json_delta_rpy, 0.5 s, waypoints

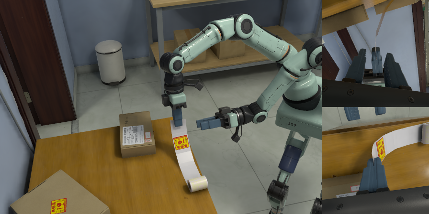R 420 -437 131, 14 16 -98, 64 74 21, 0. L 357 -373 101, 75 -66 0, 58 67 47, 35. Camera 1183 48 875, -65 -47 -60, -55 83 -6

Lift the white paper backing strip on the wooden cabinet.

{"right": {"position": {"x": 5.0, "y": 4.9, "z": 11.9}, "rotation": {"roll": 2.1, "pitch": -1.9, "yaw": -0.1}}, "left": {"position": {"x": 0.1, "y": 0.0, "z": -0.1}}}
